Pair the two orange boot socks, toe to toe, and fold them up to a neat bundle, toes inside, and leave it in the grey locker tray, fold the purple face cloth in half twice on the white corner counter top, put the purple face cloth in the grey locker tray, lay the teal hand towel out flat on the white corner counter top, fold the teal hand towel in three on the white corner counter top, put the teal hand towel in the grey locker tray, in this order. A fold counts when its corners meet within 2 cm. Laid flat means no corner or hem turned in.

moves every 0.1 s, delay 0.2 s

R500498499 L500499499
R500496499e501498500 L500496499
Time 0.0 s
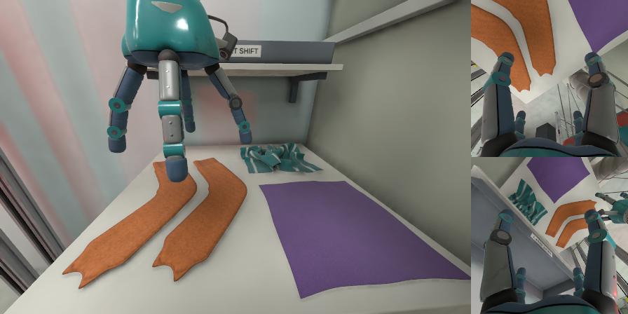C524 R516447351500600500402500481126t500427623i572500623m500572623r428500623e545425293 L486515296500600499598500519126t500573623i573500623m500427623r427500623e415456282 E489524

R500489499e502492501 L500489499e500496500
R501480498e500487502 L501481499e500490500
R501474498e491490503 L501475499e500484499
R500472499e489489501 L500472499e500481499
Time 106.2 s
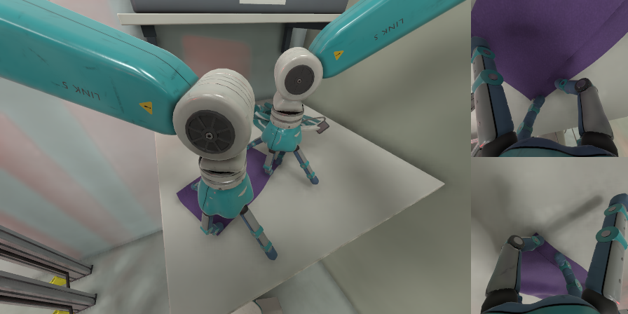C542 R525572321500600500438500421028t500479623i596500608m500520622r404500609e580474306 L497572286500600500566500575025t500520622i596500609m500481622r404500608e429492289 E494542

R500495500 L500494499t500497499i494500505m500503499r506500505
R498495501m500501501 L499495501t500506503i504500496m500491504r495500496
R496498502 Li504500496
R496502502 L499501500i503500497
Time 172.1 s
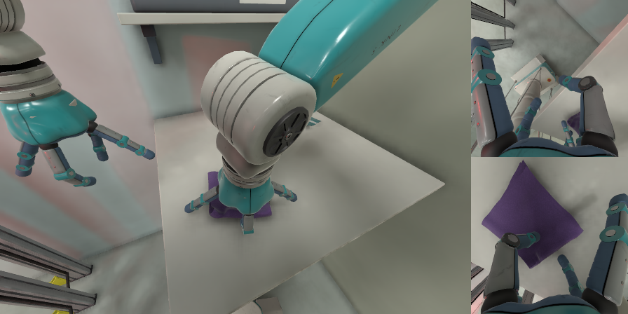C542 R504568290499599517511517402044t500471623i596500609m500529623r404500608e560476306 L440550299500600500476500597043t500528623i596500609m500472623r409500613e379467272 E494542

hold
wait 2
R500500501t500505500m500497501
R500501502
R500501503t500505500m500497501
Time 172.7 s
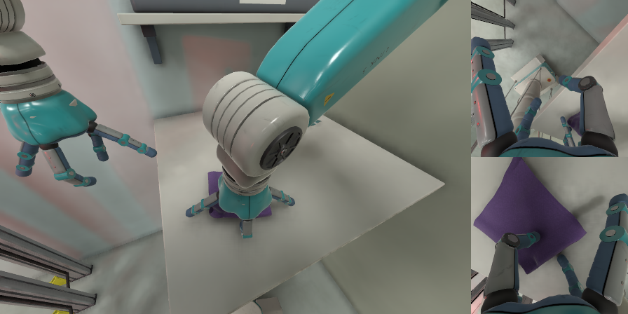C542 R504571290498599517511517402043t500471623i596500609m500527622r404500608e560479306 L440550299500600500476500597043t500528623i596500609m500472623r404500608e379467272 E494542

Rt500505500m500497501
R500500503t500505500m500497501
R500500503t500505500m500497501
R500500503t500505500m500497501
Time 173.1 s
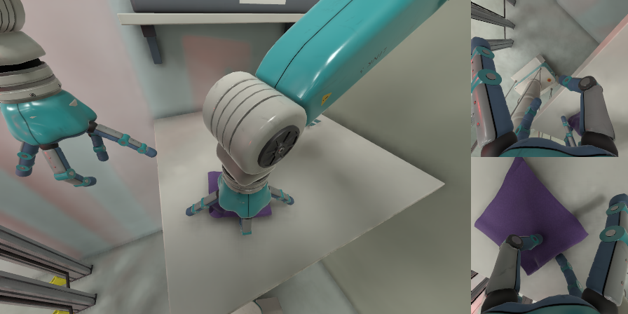C542 R503571291498599517511517402033t500477623i596500609m500523622r404500608e560479306 L440550299500600500476500597043t500528623i596500609m500472623r404500608e379467272 E494542

R500500502t500505500m500497501
R501500502t500505500m500497501e497497500
R501500502t500505500m500496501e497497500
R500500503t500505500m500496501
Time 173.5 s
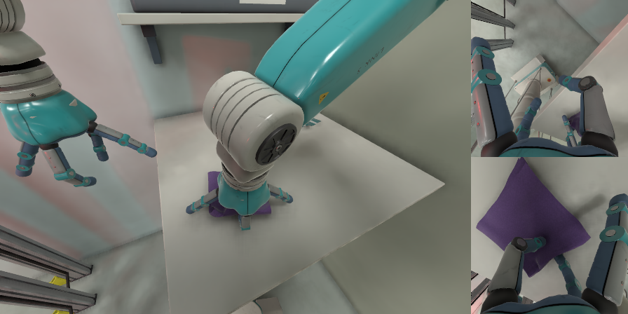C542 R503571292498599517511517402021t500484623i596500609m500518622r404500608e560479306 L440550299500600500476500597043t500528623i596500609m500472623r404500608e379467272 E494542

Rt500505500m500496501
R500499502t500506500m500496501
R500499503t500506499m500496500
R500500503t500507499m500494500
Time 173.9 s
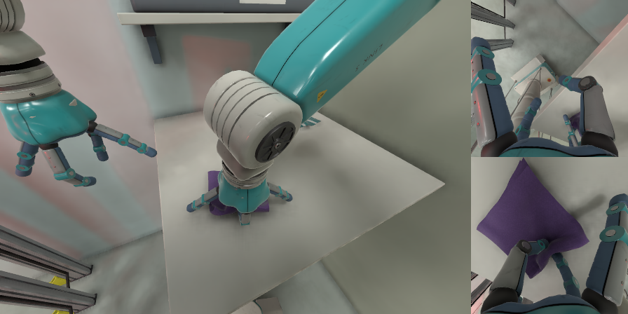C542 R503571293498599517511517402011t500489624i596500609m500513623r404500608e560478306 L440550299500600500476500597043t500528623i596500609m500472623r404500608e379467272 E494542

R500501503t500507499m500493499
Rt500506500m500494500
Rt500506497m500492496
Rt500518488i497500503m500476484r502500502
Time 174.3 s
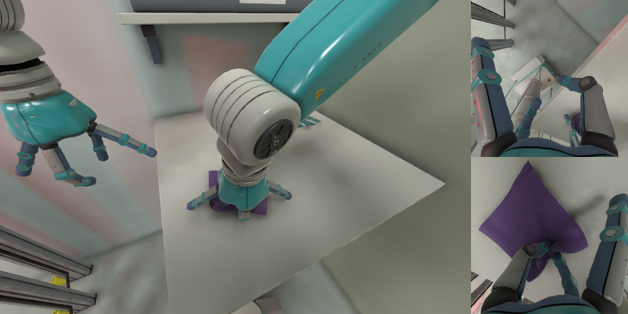C542 R503571294498599517512517402002t500494624i596500609m500510624r404500608e560477306 L440550299500600500476500597043t500528623i596500609m500472623r404500608e379467272 E494542

Rt500527479i495500504m500464470r505500504
Rt500530476i495500504m500461465r506500505
Ri495500504r505500504
Ri495500504r505500504
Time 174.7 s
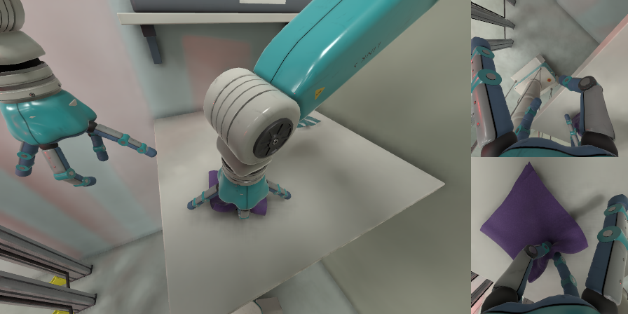C542 R503571294498599517511517402000t500496624i594500610m500509624r405500610e560477306 L440550299500600500476500597043t500528623i596500609m500472623r404500608e379467272 E494542

Ri494500504r505500504
Ri494500504r506500504
Ri494500504r504500503
Ri494500503
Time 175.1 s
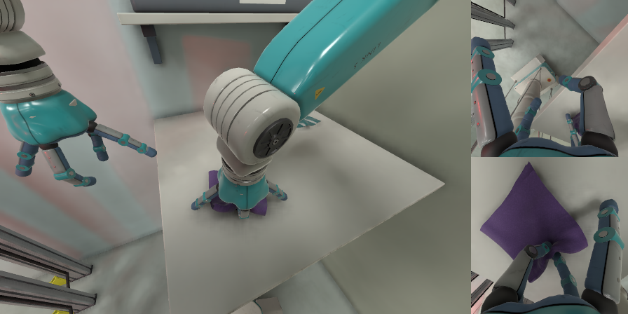C542 R503571294498599517511517402000t500496624i588500615m500508624r411500615e560477306 L440550299500600500476500597043t500528623i596500609m500472623r404500608e379467272 E494542

R500498501i494500503r502500501
R500486504r501500500
R500473509i495500502
R499466510r502500501
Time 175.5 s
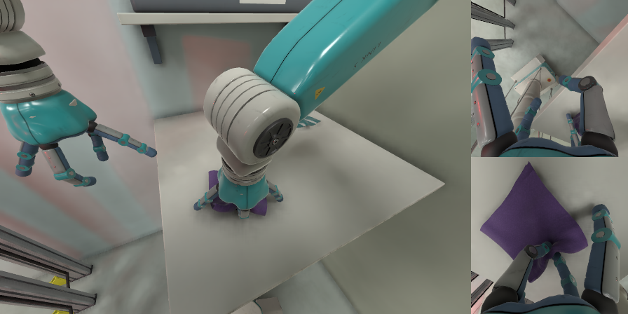C542 R503571294498599517511517402000t500496624i580500620m500508624r416500618e560477306 L440550299500600500476500597043t500528623i596500609m500472623r404500608e379467272 E494542

R499467509r505500503
R500478506
hold
hold
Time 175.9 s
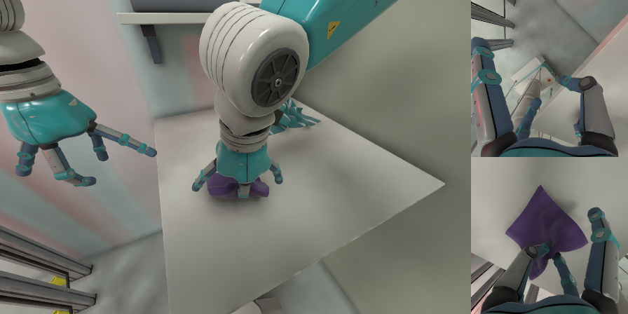C542 R503559298498598517511517402000t500496624i576500621m500508624r418500619e563468307 L440550299500600500476500597043t500528623i596500609m500472623r404500608e379467272 E494542

hold
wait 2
R500474508e505480500 Le500501500
R502450517500499500500e513462499
R508440520501496501500
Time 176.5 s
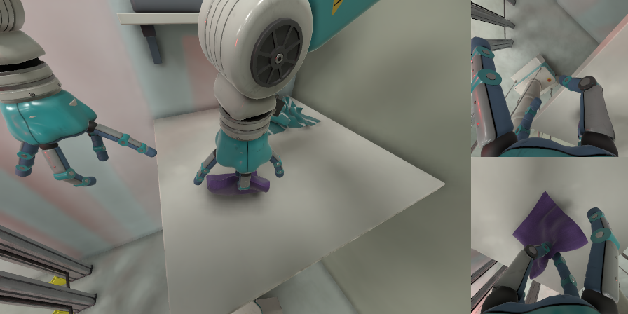C542 R503557299498599517511517402000t500496624i576500621m500508624r422500621e563467307 L440550299500600500476500597043t500528623i596500609m500472623r404500608e379467272 E494542

R516442519502493501500
R523444520502491501500
R526446519503489500500
R526446519503488500500
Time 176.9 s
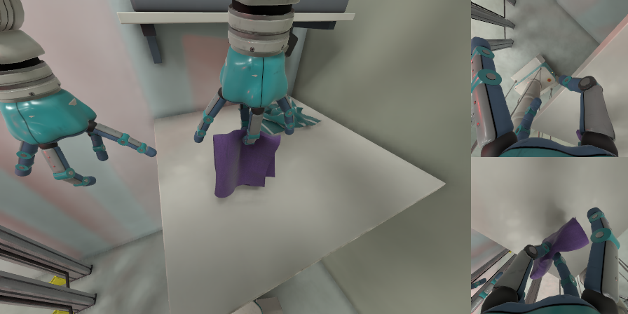C542 R506534307496598519517519403000t500496624i575500621m500508624r422500621e573450306 L440550299500600500476500597043t500528623i596500609m500472623r404500608e379467272 E494542

R525446521503489501500e538473482
R523445523505492502500e534475480
R520445524507496503500e528478480
R516445525508499503500
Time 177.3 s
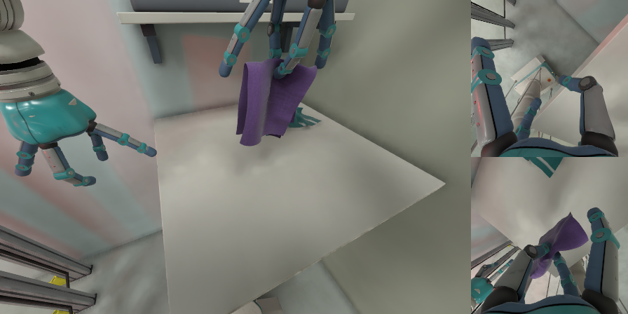C542 R517512316492597522532523408000t500495624i575500621m500508624r422500621e590437299 L440550299500600500476500597043t500528623i596500609m500472623r404500608e379467272 E494542

R513445527508500503500
R511446529509500503500
R510448532510500504500
R509451535513500504500
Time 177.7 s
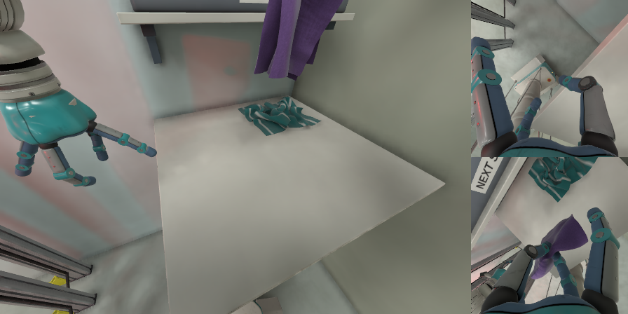C542 R524488327486594532534535413000t500495624i575500621m500508624r422500621e601429291 L440550299500600500476500597043t500528623i596500609m500472623r404500608e379467272 E494542

R507453539516501504500
R505456542517501504500e499493496
R502460545518501504500e496495499
R497469550517501504500e488500506
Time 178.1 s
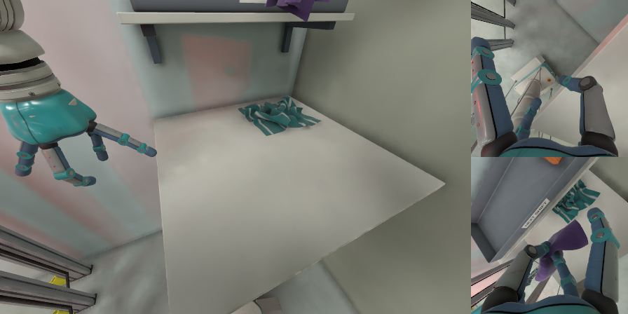C542 R527467343481585549531552421000t500495625i575500621m500508624r422500621e604426288 L440550299500600500476500597043t500528623i596500609m500472623r404500608e379467272 E494542

R490480554515501503500e480505513
R484493556513501502500
R480502556511501501500
R478507556510501501500 L501499500
